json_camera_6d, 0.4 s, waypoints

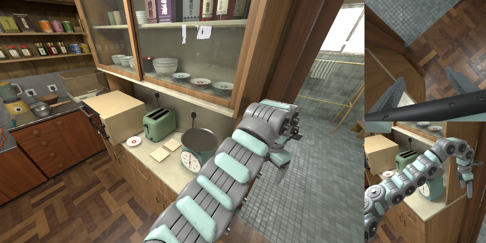R 349 206 566, 19 81 56, 35 47 -81, 89. Base. Camera 1544, 0 -83 -55
{"arm": {"position": [0.349, 0.206, 0.566], "rotation": [0.915, -0.353, 0.196, 0.355, 0.470, -0.808], "gripper": 0.089}, "base": [0.000, 0.000, 0.000]}

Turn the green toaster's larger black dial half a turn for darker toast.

{"arm": {"position": [0.371, 0.228, 0.584], "rotation": [0.896, -0.341, -0.284, 0.040, 0.700, -0.713], "gripper": 0.034}, "base": [0.000, 0.000, 0.000]}
